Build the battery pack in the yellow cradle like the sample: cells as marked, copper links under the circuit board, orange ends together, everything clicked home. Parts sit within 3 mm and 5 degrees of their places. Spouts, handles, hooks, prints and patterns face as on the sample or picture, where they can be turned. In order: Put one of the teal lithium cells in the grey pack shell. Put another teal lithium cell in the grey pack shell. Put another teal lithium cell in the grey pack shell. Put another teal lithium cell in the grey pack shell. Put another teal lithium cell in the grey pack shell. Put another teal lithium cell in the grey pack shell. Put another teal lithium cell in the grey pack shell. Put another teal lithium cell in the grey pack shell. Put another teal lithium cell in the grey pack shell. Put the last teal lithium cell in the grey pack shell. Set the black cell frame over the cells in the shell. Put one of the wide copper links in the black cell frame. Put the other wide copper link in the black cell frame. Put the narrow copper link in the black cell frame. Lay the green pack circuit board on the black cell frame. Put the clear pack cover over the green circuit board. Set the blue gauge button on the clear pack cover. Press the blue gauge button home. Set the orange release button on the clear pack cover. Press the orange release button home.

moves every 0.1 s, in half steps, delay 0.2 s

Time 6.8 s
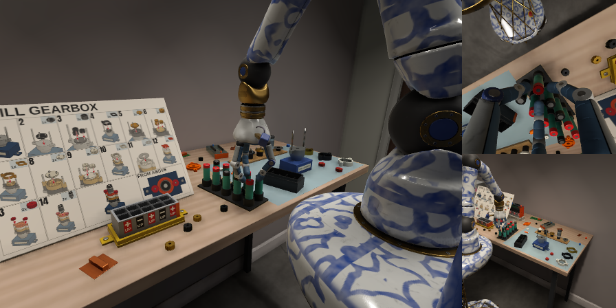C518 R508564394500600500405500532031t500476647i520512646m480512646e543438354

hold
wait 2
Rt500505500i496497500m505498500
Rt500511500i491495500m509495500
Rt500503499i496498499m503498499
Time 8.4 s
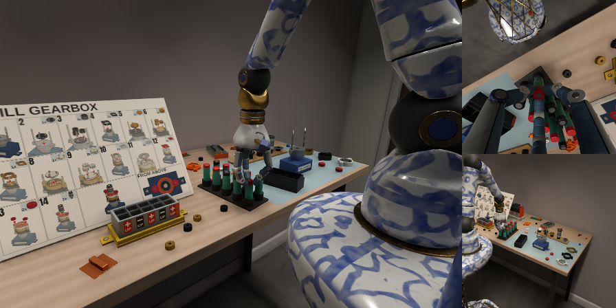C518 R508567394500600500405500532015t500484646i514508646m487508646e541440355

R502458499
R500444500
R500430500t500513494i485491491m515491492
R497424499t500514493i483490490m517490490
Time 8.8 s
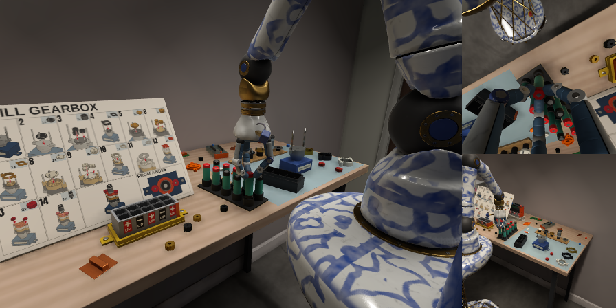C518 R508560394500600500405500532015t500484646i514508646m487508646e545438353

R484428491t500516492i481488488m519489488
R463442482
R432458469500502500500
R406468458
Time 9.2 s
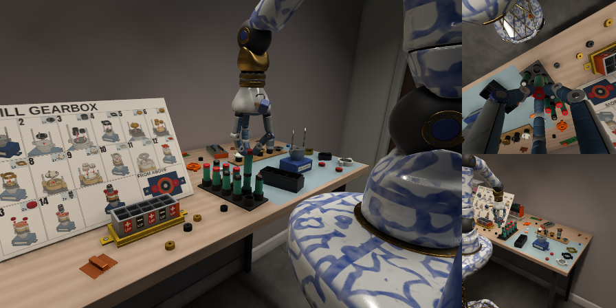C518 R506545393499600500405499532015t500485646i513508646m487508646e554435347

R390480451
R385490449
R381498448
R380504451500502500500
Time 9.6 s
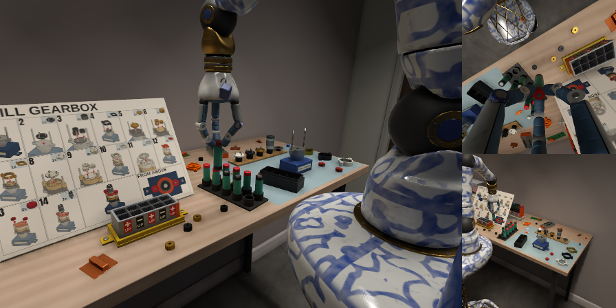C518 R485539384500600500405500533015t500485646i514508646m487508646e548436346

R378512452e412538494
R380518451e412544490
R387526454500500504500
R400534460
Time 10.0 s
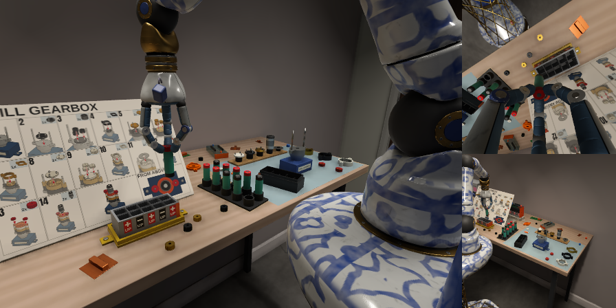C518 R458540373501600500406501533015t500485646i514508646m487508646e530443347

R423544468
R451548479
R477540492
R494528500
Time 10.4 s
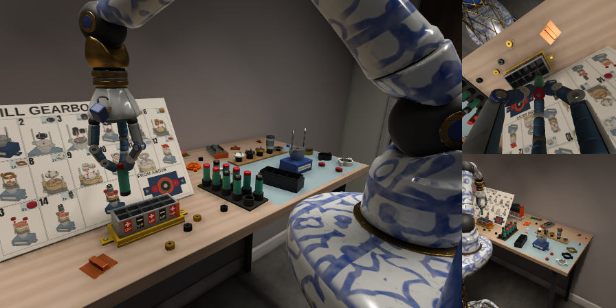C518 R439549365501600500406500534015t500485646i514508646m487508646e514454345

R499514503
Rt500511494i487492492m512492493
hold
hold
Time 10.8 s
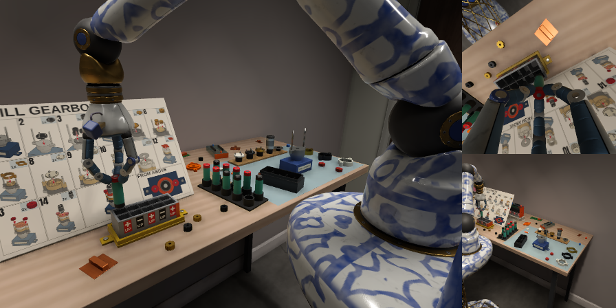C518 R437554364500600500406500533015t500485646i514508646m487508646e510457346

R501506497t500511495
R502516495499500498500
R503532497
R500542500
R500542500
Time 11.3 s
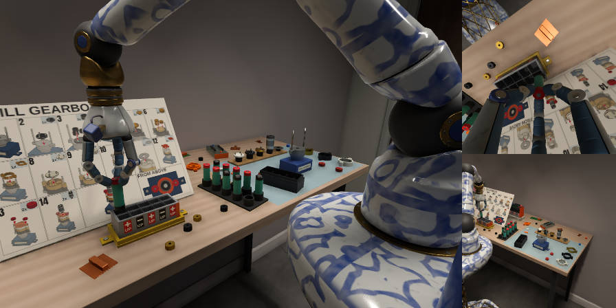C518 R437555364500600500406500533015t500484646i514508646m487508646e509458346

R500536500
R500524500
R500514500
hold
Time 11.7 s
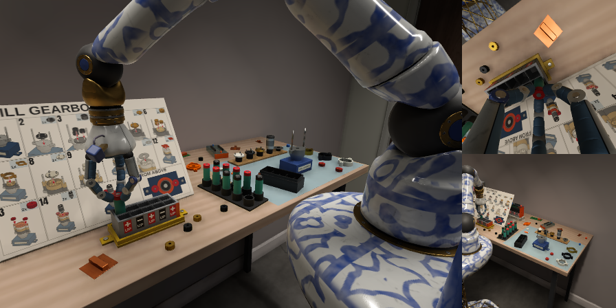C518 R437564364500600500406500533015t500484646i514508646m487508646e506461346

R500500500
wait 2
Rt500506498i493496497m507497497
R502498499t500501500i499500500m501500500
Rt500499500i501500500m499500500
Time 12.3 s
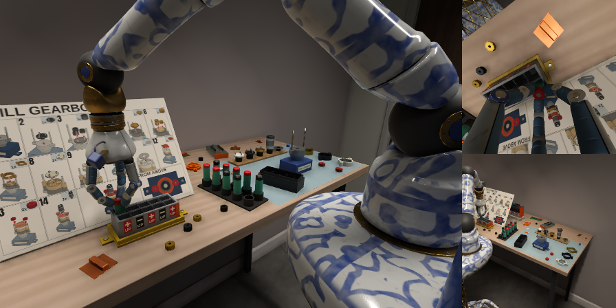C518 R437566364500600500406500533015t500484646i514508646m487508646e506462346

R500498500t500498500i501501500m499500500
Rt500498499i501501499m498501499
Rt500498499i502501499m498501499
Rt500495500i504502500m495503500
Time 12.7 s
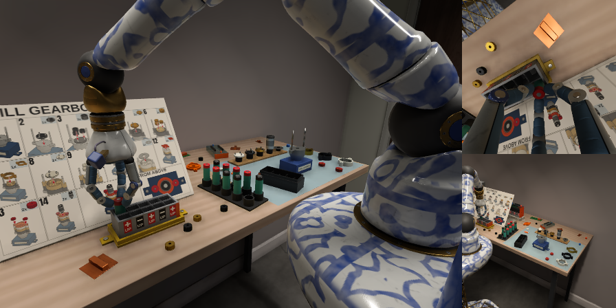C518 R437566364500600500406500533019t500482647i515509647m485508647e506462346

R500494500
R501484502i503502501
R503470501
R505456502500502500500
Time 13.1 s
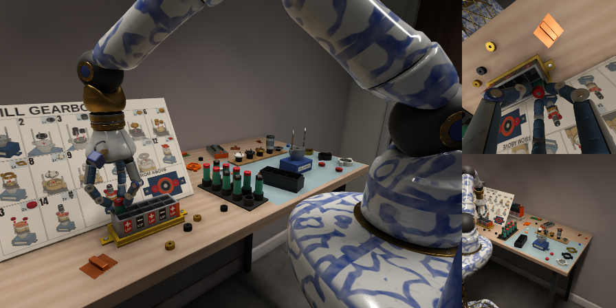C518 R437566364500600500406500533028t500477647i518511646m481511646e506462346

R518448508i501500500
R538448519500502500500
R561456534
R582464545500504500500
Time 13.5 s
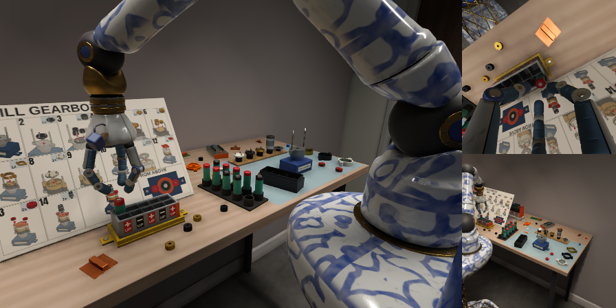C518 R439557364500600500406500534030t500476647i520512647m480511646e510457346

R597474550501506497500
R605480553501506497500
R609486554499506498500
R609490554499508498500
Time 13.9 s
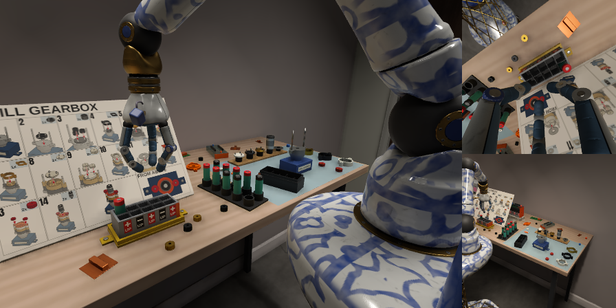C518 R455549373500600500407499537031t500476647i520512647m480511646e523447348

R609494554499508498500
R609496554499508498500
R609500554499506498500
R609504554501506497500
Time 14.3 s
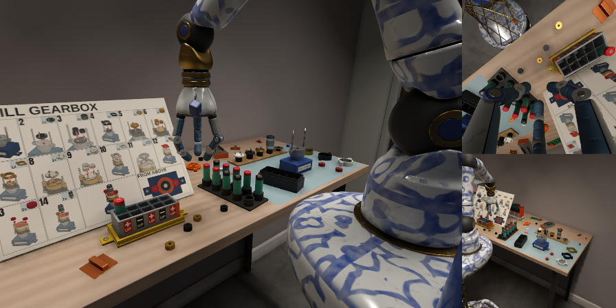C518 R479546384499600500409499542031t500476647i520512647m480511646e539439349

R604512551501506497500
R593520545499506498500
R572530536
R552538527
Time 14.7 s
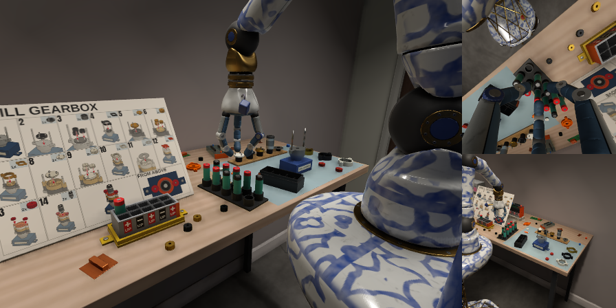C518 R503547396499600500411500546031t500476647i520512647m480511646e550435349

R529536514502502499500
R511528506
R503518501
hold
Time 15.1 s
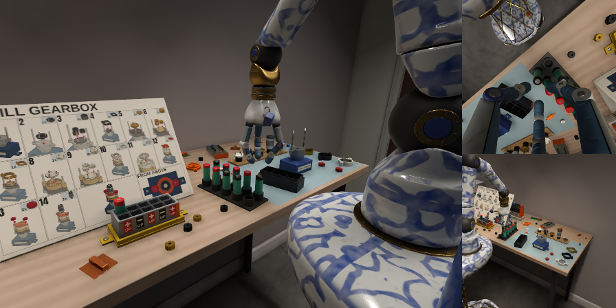C518 R515555401500600500412500548031t500476647i520512647m480511646e551436353

hold
hold
R500506500e488504498
R500514500
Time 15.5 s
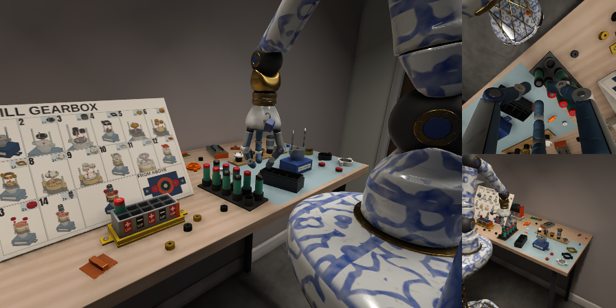C518 R516557401500600500412500548031t500476647i520512647m480511646e550436354

R498524501
R499532503
R500534500
R500528500
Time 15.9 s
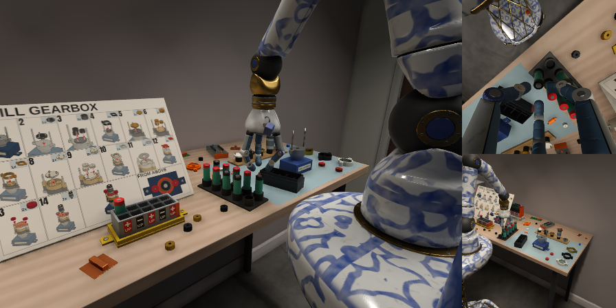C518 R515560402500600500412500548031t500476647i520512647m480511646e547437354

R500520500500500500500
R500512500
R500504500
hold
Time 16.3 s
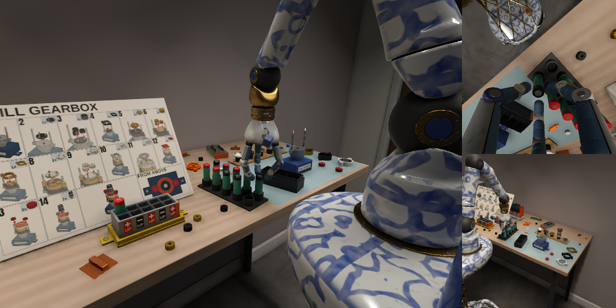C518 R515566402500600500412500548031t500476647i520512647m480511646e543440358

hold
R500500500
Rt500503500i497499500m502499500
Rt500509500i493496500m507496500
Rt500503499i498499499m502499499
Rt500507497i491495496m509495496
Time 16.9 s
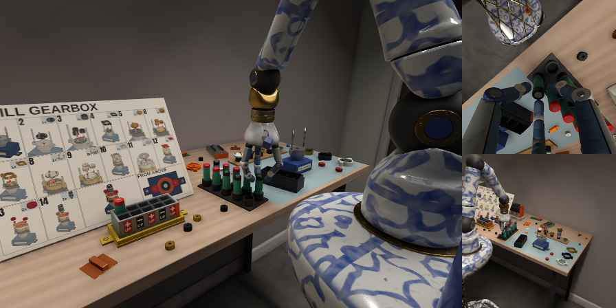C518 R515567402500600500412500548028t500478647i519511647m481511646e542440358

Rt500504500i497498500m503499500
Rt500501501i500500501m499501501
Rt500503499i495497498m504497498
Rt500509494i487492492m513492492
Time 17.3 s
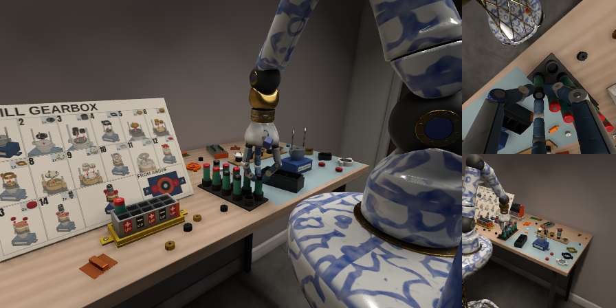C518 R515567402500600500412500548018t500483646i515509646m485509646e542440358

Rt500514492i482489488m518489489
Ri483490489
Ri484491490m516491490
hold
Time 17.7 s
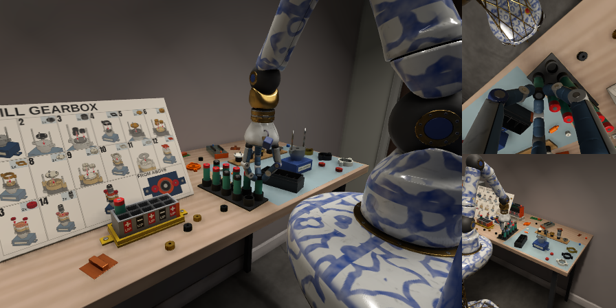C518 R515567402500600500412500548015t500484645i513507645m486508645e542440358

hold
R500488500
R500476500
R502462499
R502450499
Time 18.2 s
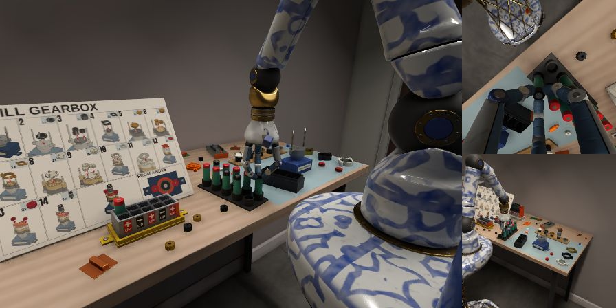C518 R515565402500600500412500548015t500484645i513507645m486508645e543439358

R500436500
R500428500
R490432495499494498500
R476440488499488498500
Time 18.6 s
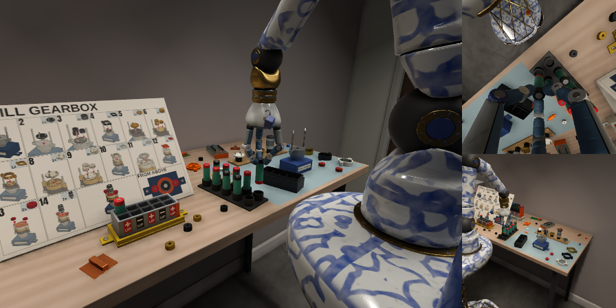C518 R515553402500600500412500548015t500484645i513507645m486508645e550436352

R448450477500480500500
R424458466500474500500
R405468456500466500500
R395478453500460500500
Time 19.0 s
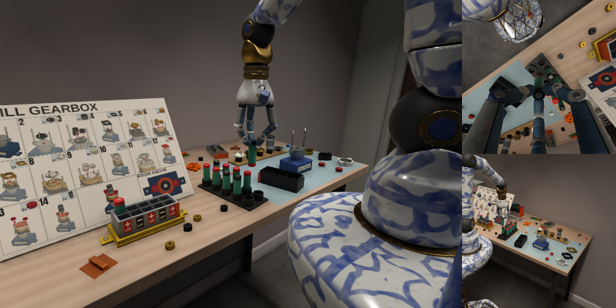C518 R507541398500600500407500538015t500484645i513507645m486508645e555434347

R392484450500454500500
R390488449498452501500
R391494448498452501500
R391498448499452503500
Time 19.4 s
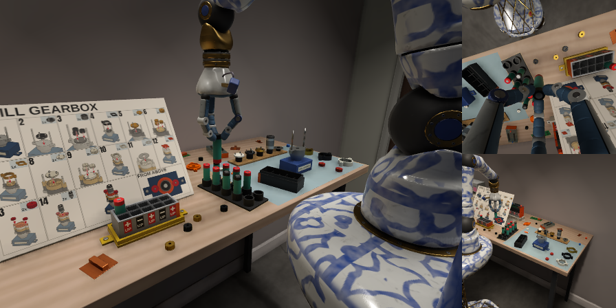C518 R484536388501600501400501507015t500484645i513507645m486508645e547436348

R391504446501454502500
R393508448501458502500
R402516453499464503500e429538496
R415524458499470503500
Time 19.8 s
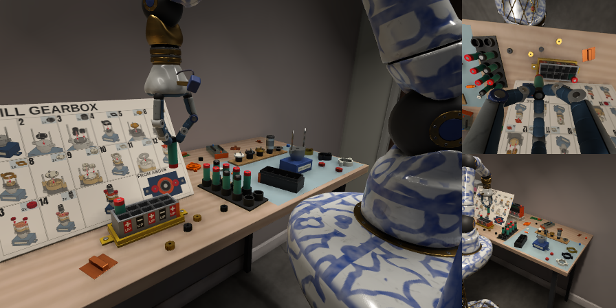C518 R460536376501600501404501472015t500484645i513507645m486508645e533442349

R436534469501478502500
R461540483501486502500i483492490
R482536492499492503500
R495524498499496503500
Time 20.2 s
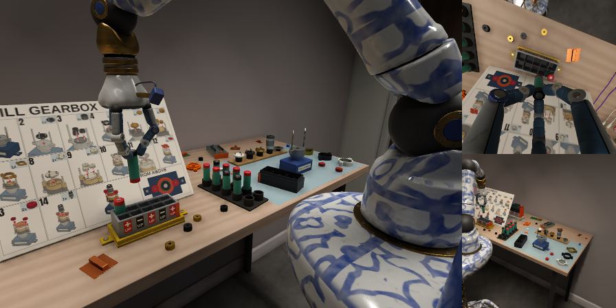C518 R443543368501600501412501453015t500484645i513508645m486508645e518450349

R500512500
hold
hold
R501498502
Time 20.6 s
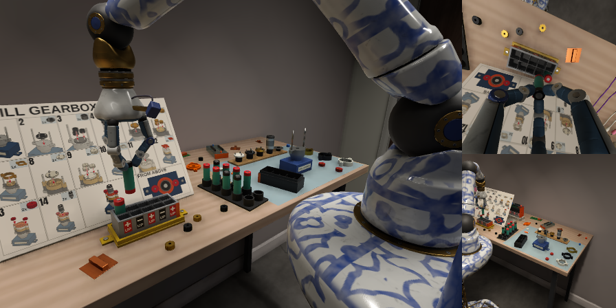C518 R442547367500600500413500450015t500484645i513508645m486508645e515453350

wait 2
R500506500
R502516499
R502532499
R500548500
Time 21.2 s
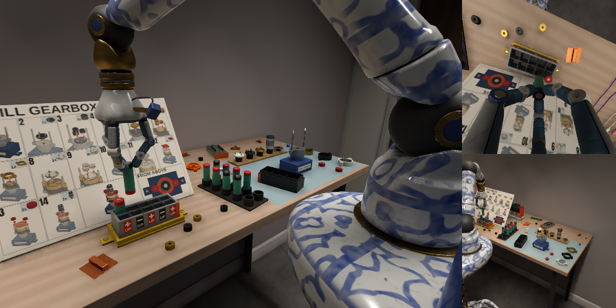C518 R442548368500600500413500450015t500484645i513508645m486508645e515453350

R500556500
R500554500498500501500
R500546500
R500536500
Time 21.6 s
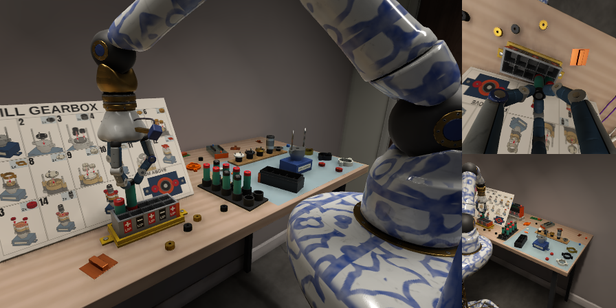C518 R442559368500600500413500450015t500484645i513508645m486508645e512456350

R500524500
R500512500
R500504500
hold
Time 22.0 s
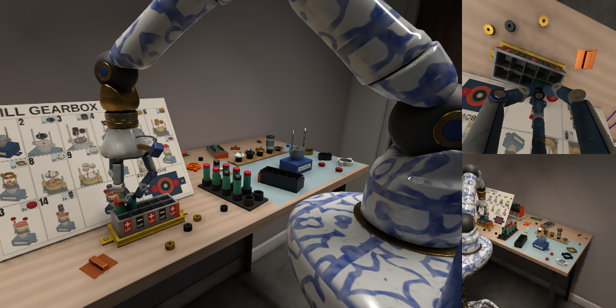C518 R442566368500600499413500450015t500484645i513508645m486508645e509459352

R500500500
hold
Rt500509495i487494493m512493493
R500498500t500503499i496498498m504498498
R500496500t500499500i501500500m499500500
Rt500499500i501501500m499501500
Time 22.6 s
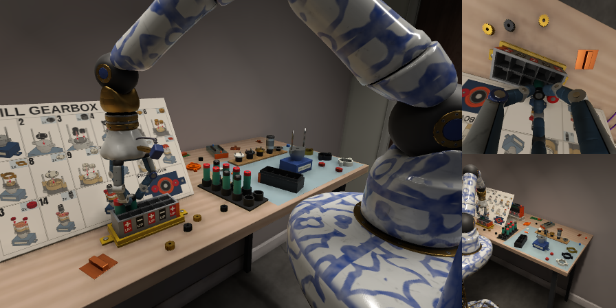C518 R442567368500600499413499450015t500484645i513508645m486508645e509459352

Rt500498500i501501500m499501500
Rt500498500i502501500m499501500
Rt500496500i503502500m497502500
Rt500499500i500500499m500500499
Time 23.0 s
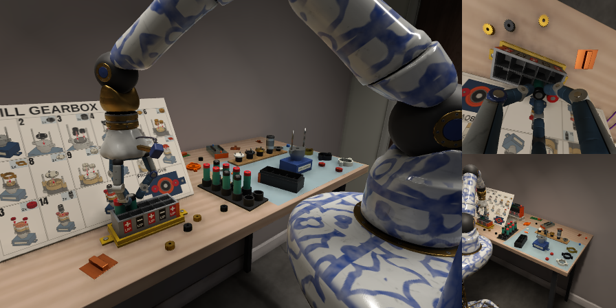C518 R442566368500600499413499450020t500482646i515509645m484509645e509459352

R502494499t500499500i502501500m499500500
R503482501t500498501i502501501m498501501
R503466503i503502501
R505452507500502500500t500497500m498502501
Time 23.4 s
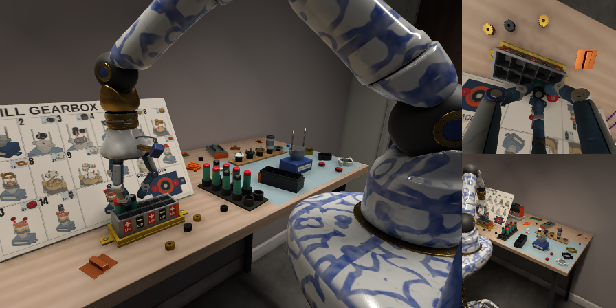C518 R442566367500600499413499450023t500480646i517510645m483510645e510459352

R518446523500504500500t500498500i502501501m498501501
R535446546499508498500
R553454569499510498500
R567466588502514499500m499501500
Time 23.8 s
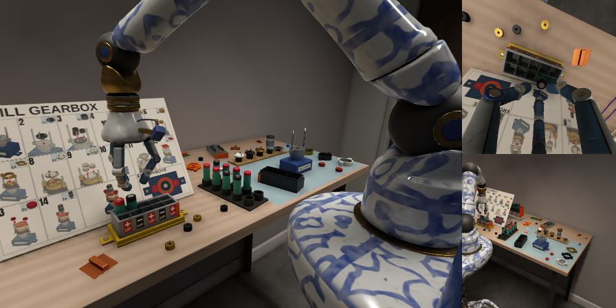C518 R444557370499600499412499452029t500477646i519511646m481511646e514455352

R576474595502518499500
R582478594499518498500
R578484600499518498500
R570492606502518499500
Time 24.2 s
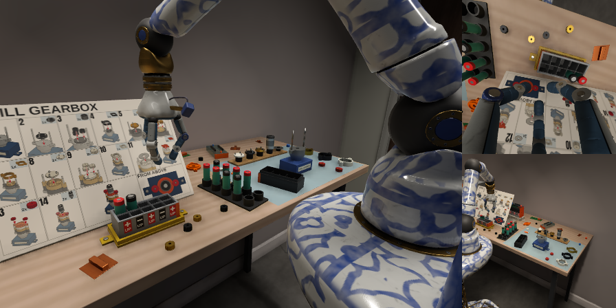C518 R458548387499600500408499461031t500476646i520512647m479512646e524448356

R556504605502516499500e506508532
R542516600501514497500
R528530581501512497500
R518542557502508499500
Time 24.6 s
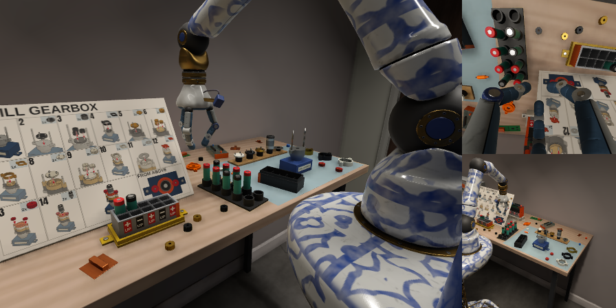C518 R473547410499600500404499474031t500476646i520512647m479512646e530447363

R509542529
R502532510501502502500
R499518503
hold
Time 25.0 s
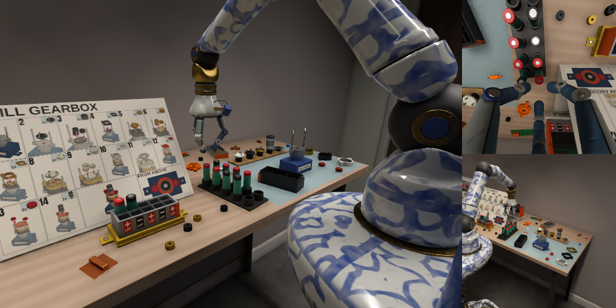C518 R478555422501600500402500480031t500476646i520512647m479512646e527452371

hold
hold
hold
R499506498
R499514496
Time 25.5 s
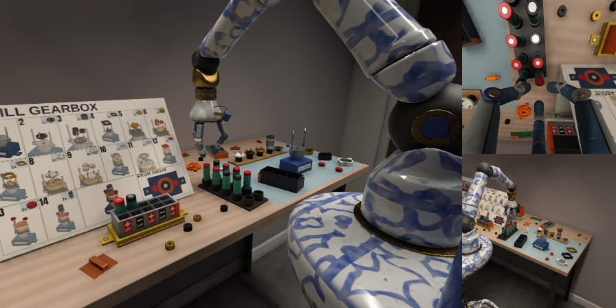C518 R478557423500600500402500480031t500476646i520512647m479512646e527453371

R499526496
R499536498
R500536500
R500530500
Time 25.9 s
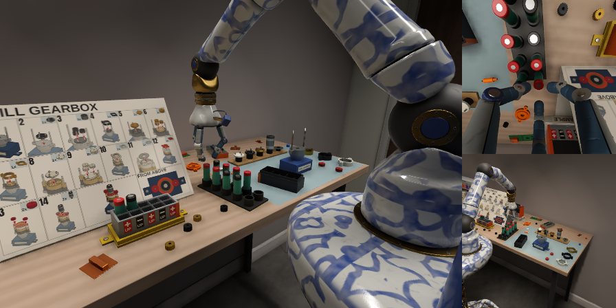C518 R477561422500600500402500480031t500476646i520512647m479512646e526454372

R500520500
R500512500
hold
hold
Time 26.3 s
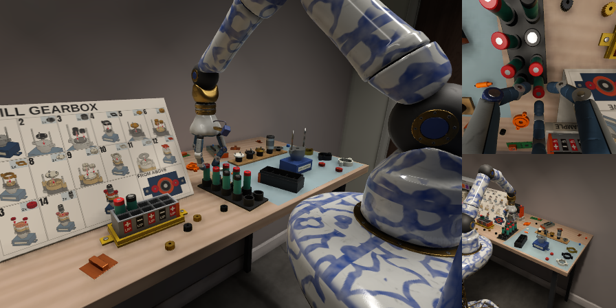C518 R477567422500600500402500480031t500476646i520512647m479512646e524456374

hold
R500500500t500505500i495497500m504497500
Rt500511500i491495500m509495500
Rt500502499i496498498m504498499
Rt500507497i489494495m511494495
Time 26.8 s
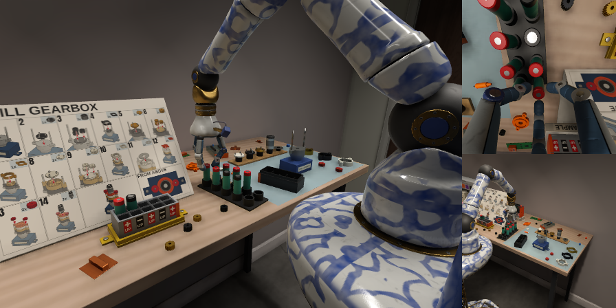C518 R477567422500600500402500480027t500479646i518511647m481511647e524456374

Rt500513494i483490490m517490491
Rt500516493i480488489m520489489
Ri481489489
hold
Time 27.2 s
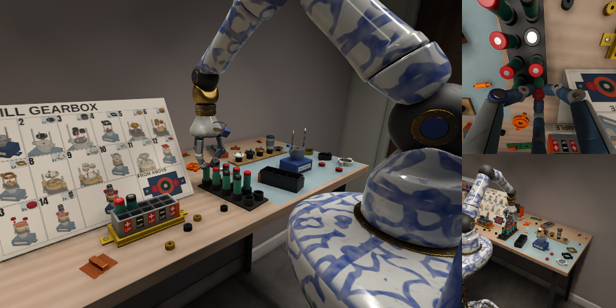C518 R477568422500600500402500480015t500484645i513508645m486508646e524457374

hold
R500488500
R500476500
R500458500
